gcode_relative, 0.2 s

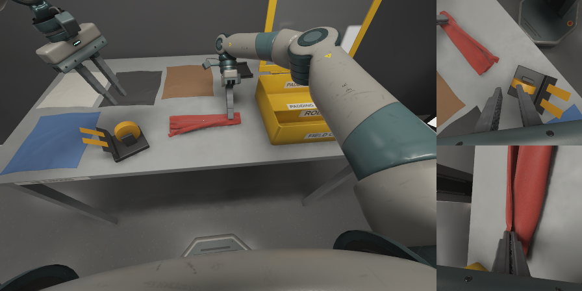R 621 -105 884, -64 0 -77, 77 -1 -64, 2. L 567 254 1053, -1 -20 -98, -84 53 -9, 29. Base. Head -6 54. Camera 129 -6 1379, 58 -6 -82, -10 -100 0

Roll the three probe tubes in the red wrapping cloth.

T1 G91 G1 X0.0 Y0.0 Z0.0 A0.0 B0.0 C0.0 S0.0
T2 G91 G1 X-12.5 Y30.9 Z5.0 A-2.9 B-5.3 C-4.6 S29.5
